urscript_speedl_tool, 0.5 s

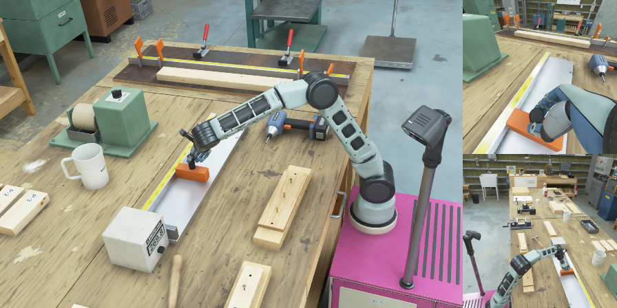R -248 1108 1473, -57 82 3, 34 21 92, 20, tips 13 22 104, 17 54 105, 4 56 105, -10 49 102, -23 51 92. Camera 2076, -5 60 80, 100 9 0

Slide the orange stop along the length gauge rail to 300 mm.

speedl(in_tool([0.003, 0.028, -0.005, 0.01, 0.00, 0.01]), a=5)
rq_move(238)
set_thumb([0.000, 0.000, 0.000])
set_index([0.000, 0.000, 0.000])
set_middle([0.000, 0.000, 0.000])
set_ring([0.000, 0.000, 0.000])
set_little([0.000, 0.000, 0.000])
